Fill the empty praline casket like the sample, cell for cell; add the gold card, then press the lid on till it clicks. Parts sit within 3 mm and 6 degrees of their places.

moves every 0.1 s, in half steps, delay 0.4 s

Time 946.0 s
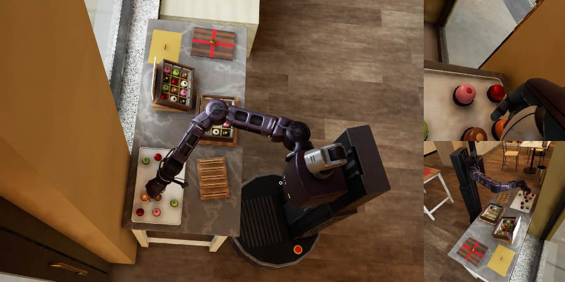C570 R472953359501600500426500433022t512515605i512563605m506537562r492534556l482533550e528896428

R504498499
hold
hold
R502498499
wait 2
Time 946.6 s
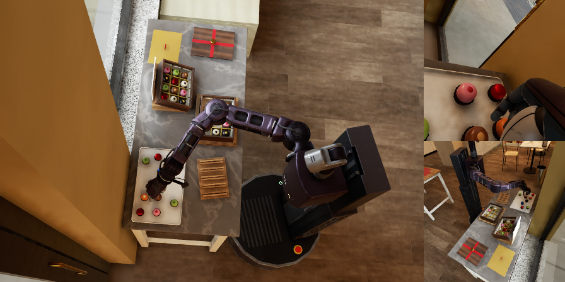C570 R472953359500600500426500433022t512515605i512563605m506537562r492534556l482533550e528896428

R502510499
R502522499t500506500i500495500
R504528499
R504522499i500495500
R504514499t500505500i500495500
Rt500503500i500499500
R501500498t501505499i501495499m500500499r500500499
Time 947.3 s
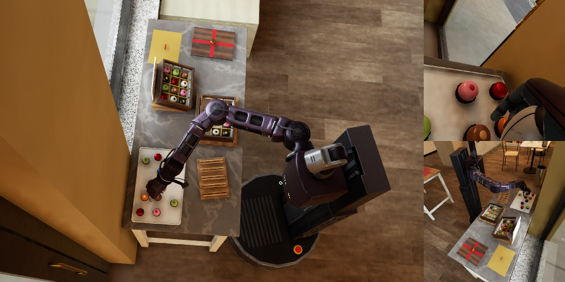C570 R472955359501600500426501433021t512516605i512563605m506537562r492534556l482533550e528897428

Rm500500497r500500498l500500498
Rt500506499i501493499r500500497
Rt500506499m500500497
Ri500494499m500500498r500500498l501501498
